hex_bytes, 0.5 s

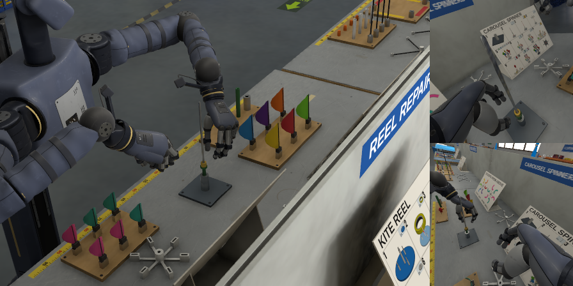R -181 870 1255, -4 91 42, 99 0 11, 33, tips 15 23 124, 24 70 125, 6 70 125, -10 40 66, -21 39 59. L -52 1007 1492, -22 95 -21, -59 4 81, 33, tips 15 -23 124, 24 -71 126, 7 -71 125, -10 -40 66, -21 -39 59. Base. Camera 1139, -3 55 83, 100 5 0

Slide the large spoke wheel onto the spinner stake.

800800800800800800A7C8008008008008008008008008008008008008008008005D53F26E691C810478A78800800800800800800800800800800800800800800800800800800
